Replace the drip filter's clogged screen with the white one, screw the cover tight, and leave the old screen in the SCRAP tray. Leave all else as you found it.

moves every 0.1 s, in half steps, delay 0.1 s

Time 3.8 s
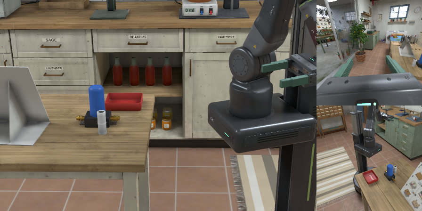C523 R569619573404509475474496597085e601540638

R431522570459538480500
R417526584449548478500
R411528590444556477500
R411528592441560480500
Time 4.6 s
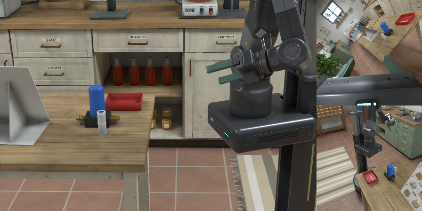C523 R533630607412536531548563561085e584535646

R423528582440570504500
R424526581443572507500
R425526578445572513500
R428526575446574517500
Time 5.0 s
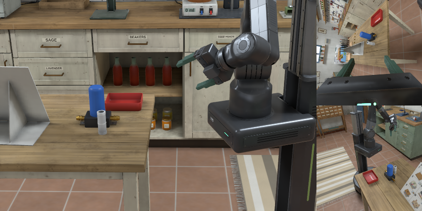C523 R516636624433552553561579499085e575534651

R428526573449576520500
R429524571450578522500
R430524568454580523500
R431524567457582527500
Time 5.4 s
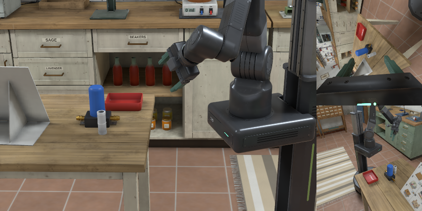C523 R501641639459566562530575441085e567534653

R431526564460584527500
R433526563464586528500
R433524560465586530500
R435524559468588530500
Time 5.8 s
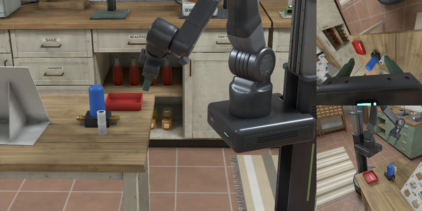C523 R487647652484579560470554421085e556535653

R435522559471590530500
R435522556474592531500
R436524552475592529500
R438524551477592528500
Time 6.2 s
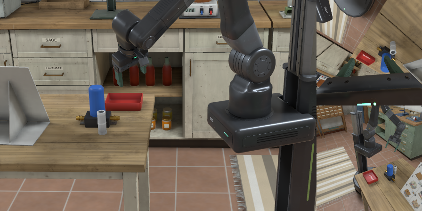C523 R471652665503590543411523460085e540539656

R438522551479594528500
R440520549481594527500
R440520546481596524500
R441520545483596523500
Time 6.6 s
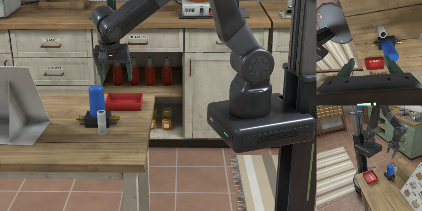C523 R459656674509596527402504519085e530543661

R441520545484596521500
R443520544484598521500
R447518540486590520500
R455514533487576516500
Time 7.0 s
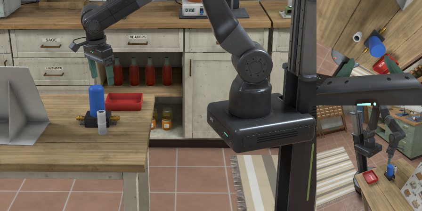C523 R446660683507599508440497580085e520548668

R468510525489558512500
R480508517494538508500
R491506511497520505500
R497502505498506501500
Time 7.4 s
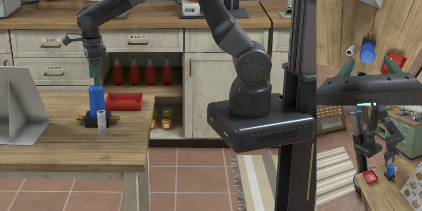C523 R440662688500600500475500597085e516550673

hold
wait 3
R503502503
R504504505
hold
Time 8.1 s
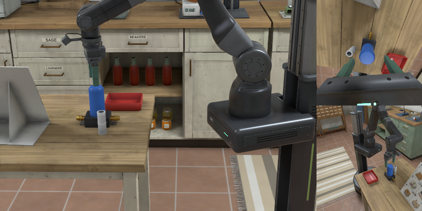C523 R439662688500600500476500597085e516550673

hold
R501504504
R503516503
R503532500
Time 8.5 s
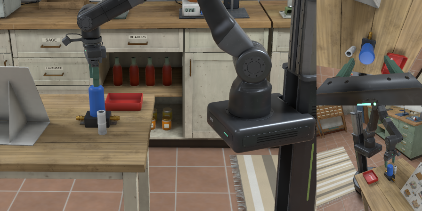C523 R440663688500600500476500597085e515550673

R505556496500502500500
R507572496
R507566496
R506544498
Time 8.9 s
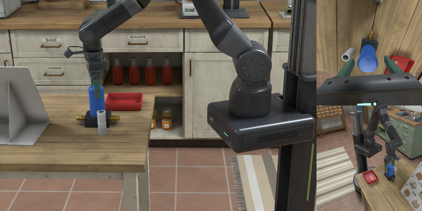C523 R440676687501600500477500597085e509555673

R504522499
hold
R501500504
R501500504498502501460
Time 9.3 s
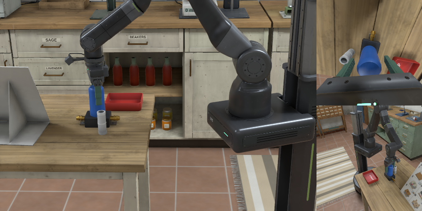C523 R441679686500600500477500597085e508556673

R501502504500502500460
R503502503500500500460
hold
R500500503500500500460
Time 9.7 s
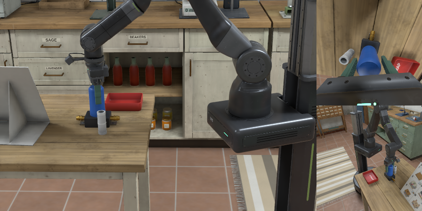C523 R441679686500600500477500597057e508556673

R501500504500500500460
R501500504500500500490
R501500504500500500490
R501500504500500500490
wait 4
R501500504500474500500
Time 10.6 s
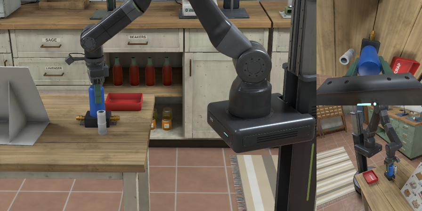C523 R441679686500600500477500597053e508556673

R501500504500446500500
R501500504500418500500
R500500503500398500500
R500500503500390500500
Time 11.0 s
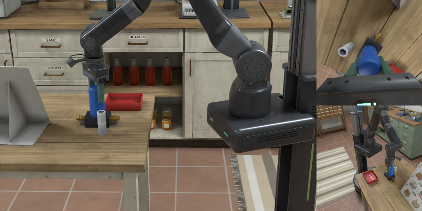C523 R441679686500600500437500578053e508556673

R500500503500388500500
R503500503500388500500
R503498503500390500500
R503498503500390500500
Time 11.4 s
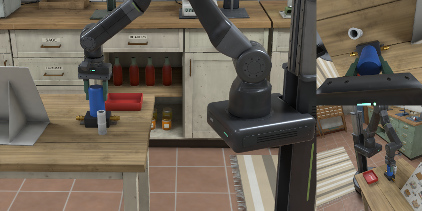C523 R441679687500600500400500506053e508556673

R503498503500390500500
R504498502500390500500
R504498502500390500500
R505498503500388500500
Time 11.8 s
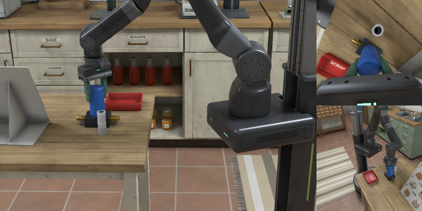C523 R440679686500600500427500431053e508556673

R505498503500388500500
R505498503500390500500
R505498503500390500500
R507498505500390500500
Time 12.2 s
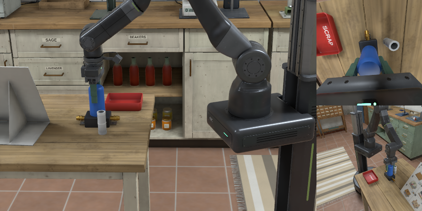C523 R440678686500600500502500400053e508556673

R507496505500390500500
R505496506500390500500
R505496506500388500500
R505496506500390500500
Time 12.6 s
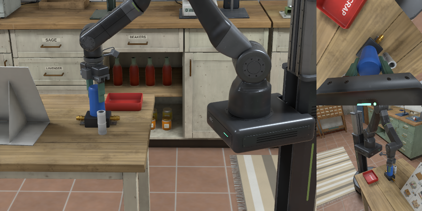C523 R440678686500600500575500433053e508556673

R505496506500390500500
R504496507500390500500
R504496507500390500500
R504496507500390500500
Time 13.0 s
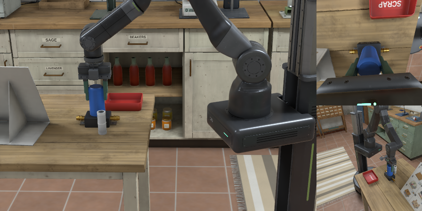C523 R441678686500600500600500509053e508556673

R502496509500388500500
R502496509500388500500
R501494507500394500500
R501494507500412500500
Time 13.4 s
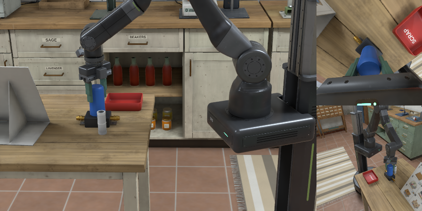C523 R441678686500600500561500580053e508556673

R501494507500432500500
R501496507500462500500
hold
R500496506500498500500
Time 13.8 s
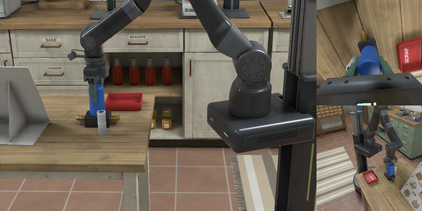C523 R441678686500600500523500597053e508556673

hold
R500496506500502500515
hold
hold
R500496506500504500500
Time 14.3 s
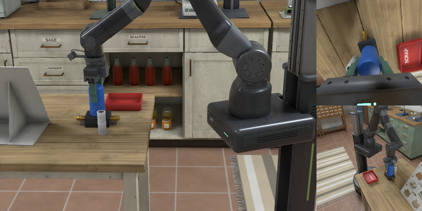C523 R441678686500600500523500597053e508556673

R500496506500510500500
R503500503500530500500
R501502502500554500500
R501502502500580500500
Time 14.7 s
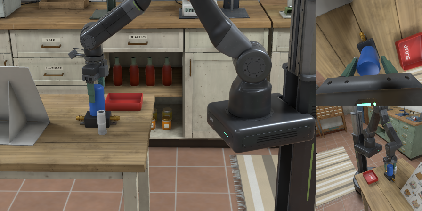C523 R441677687500600500538500592068e509555673

R503502503500600500500
R503502503500608500500
R501500504500610500500
R500502503500610500500
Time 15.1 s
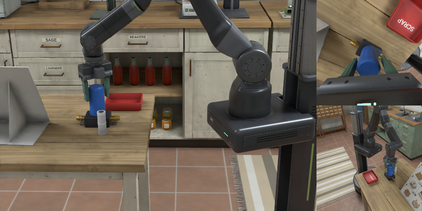C523 R441677686500600500591500542068e509555673

R501502502498610501500
R503502503498610501500
R503500503500610500500
R500502503500610500500
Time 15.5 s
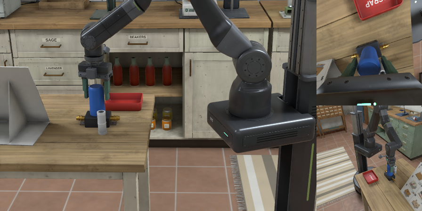C523 R441678687500600500593500462068e509555673

R500502503500610500500
R503502503499610498500
R503502503500610500500
R501502504500610500500
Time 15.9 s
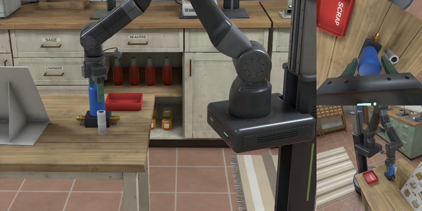C523 R441678686500600500535500406068e509555673

R501502502498610501500
R501502502498610501500
R503502503500610500500
R501502504500610500500
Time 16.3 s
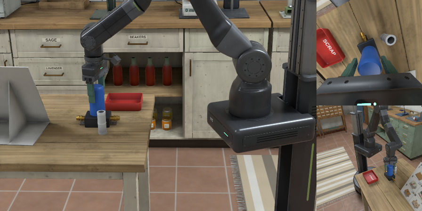C523 R441678686500600500455500410068e509555673

R500502503498610501500
R501502502498610501500
R503500503500610500500
R503500503500610500500
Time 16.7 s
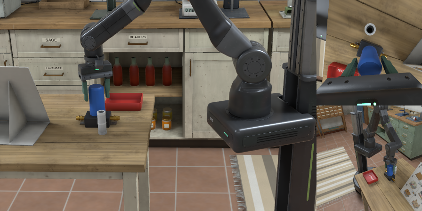C523 R441678686500600500404500472068e508555673

R500502503498610501500
R501502502498610501500
R503502503500610500500
R503502503500610500500
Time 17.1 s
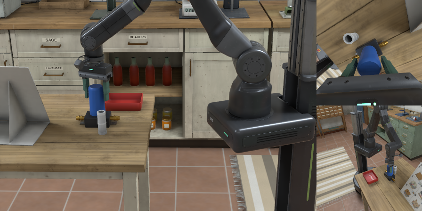C523 R441678686500600500414500551068e509555673

R500502503500608500500
R500502503498590501500
R503502503498566501460
R503502503500538500460
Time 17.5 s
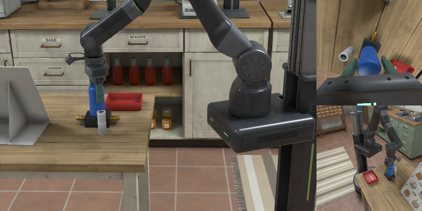C523 R441678686500600500469500595068e508556673

R500502503500516500460
R500502503500504500460
R501502504500496500490
R501502504500474500490
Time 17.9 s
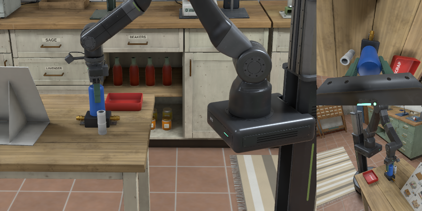C523 R441678686500600500481500598053e508556673

R501500504500448500490
R501500504500420500500
R501500504500400500500
R501500504500392500500
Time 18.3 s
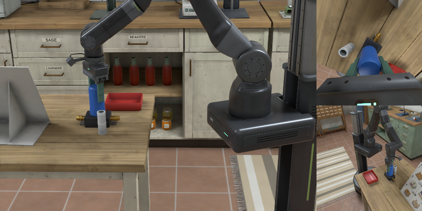C523 R441678686500600500432500573053e508556673

R503500503500390500500
R503500503500388500500
R503500503500388500500
R503500503500388500500
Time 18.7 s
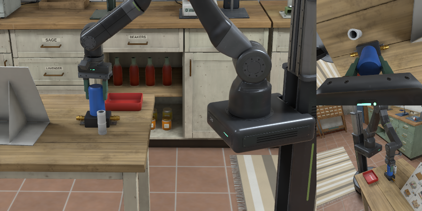C523 R441678686500600500400500510053e509555673

R503498503500388500500
R503498503500390500500
R504498505500390500500
R504498505500388500500
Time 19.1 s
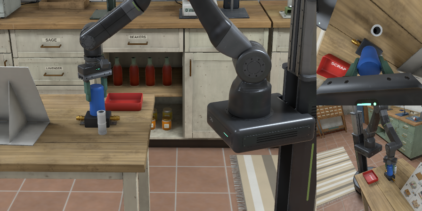C523 R440678686500600500425500433053e508556673

R504498505501388502500
R504498505501388502500
R504498505501388502500
R504498505501388502500
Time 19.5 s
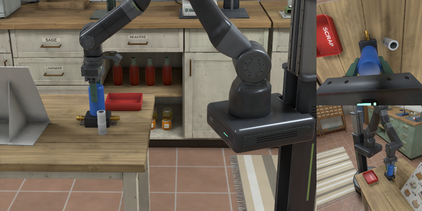C523 R440678686500600500500500400053e508556673

R504498505501390502500
R505498506501390502500
R505496506501388502500
R505496506501388502500
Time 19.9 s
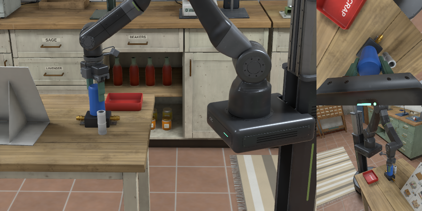C523 R440678686500600500573500432053e508555673

R504496507501388502500
R504496507500388500500
R504496507500388500500
R502496506500390500500
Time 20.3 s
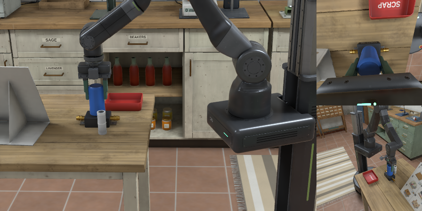C523 R441677686500600500600500509053e509555673

R502496506500390500500
R502496506500388500500
R502496506500392500500
R502496506500410500500
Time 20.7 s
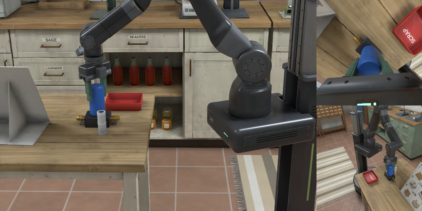C523 R441677686500600500561500579053e509555673

R502496506500432500500
R502496506500462500500
hold
R502496506500498500500
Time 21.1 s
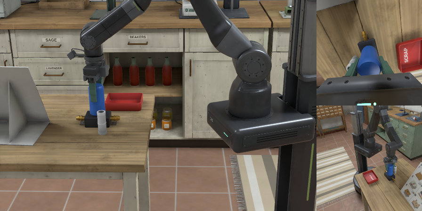C523 R441677686500600500524500597053e509555673

hold
R501496504500500500515
R501496504500502500500
R501496504500504500500
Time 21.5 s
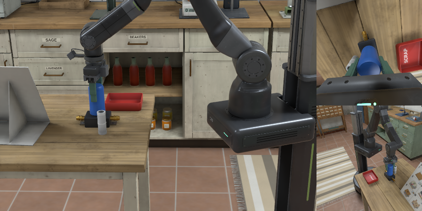C523 R441677686500600500523500597053e509555673

R501496504500506500500
R501500504500510500500
R500502503500528500500
R501502502498552501500
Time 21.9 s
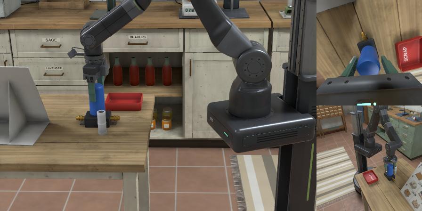C523 R441677687500600501530499596068e509555673

R501502502498580501500
R503502503500600500500
R501502504500608500500
R501502502500610500500
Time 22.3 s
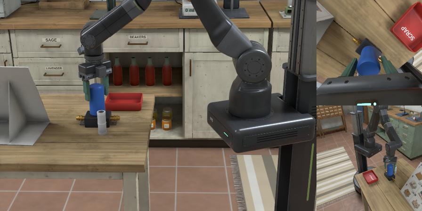C523 R441677686500600500580500560068e509555673

R503502503500610500500
R503502503500610500500
R501502504498610501500
R500502503498610501500
